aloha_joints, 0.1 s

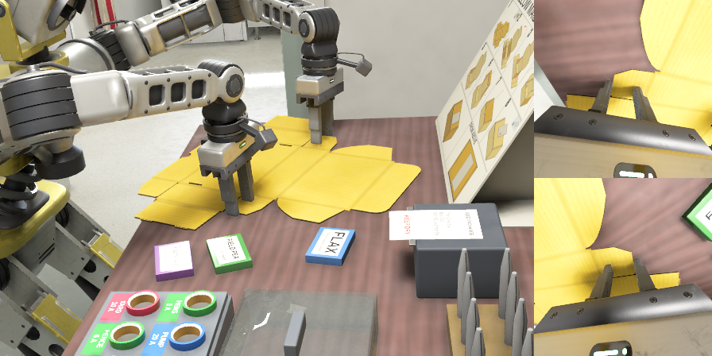R joints 118 35 -113 105 -69 74 -101, 426 -115 834, 2 8 -100, -26 -96 -8, 37. L joints 108 35 -107 83 109 -84 29, 506 174 834, -2 -8 -100, -26 -96 8, 37. Torso joints 229. Base. Camera 793 -1135 1377, -27 86 -42, 96 25 -9
[1.887, 0.616, -1.861, 1.445, 1.908, -1.467, 0.511, 0.33, 2.051, 0.605, -1.974, 1.834, -1.200, 1.292, -1.765, 0.34, 0.229, 0.000, 0.000, 0.000]

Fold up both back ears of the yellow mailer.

[1.895, 0.615, -1.840, 1.441, 1.934, -1.477, 0.512, 0.33, 2.060, 0.609, -1.952, 1.830, -1.185, 1.289, -1.766, 0.33, 0.229, 0.000, 0.000, 0.000]
